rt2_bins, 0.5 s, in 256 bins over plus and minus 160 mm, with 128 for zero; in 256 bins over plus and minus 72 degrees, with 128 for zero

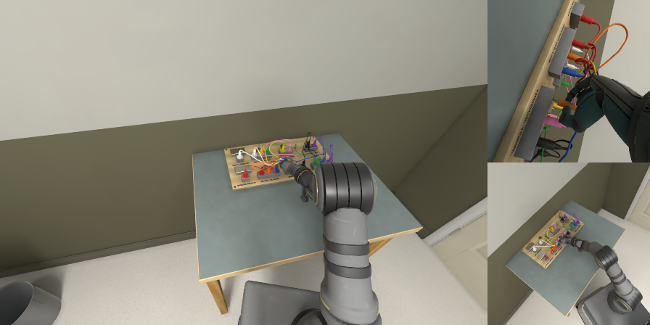R 626 65 59, 88 -15 -46, 26 95 20, 1, tips 13 28 90, 17 46 92, 5 38 53. Base. Camera 20 171 655, 69 10 -71, 15 -99 0

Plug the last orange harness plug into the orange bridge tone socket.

0 127 127 117 128 128 128 255 129 132 124 129 124 124 128 128 128 128 128 128
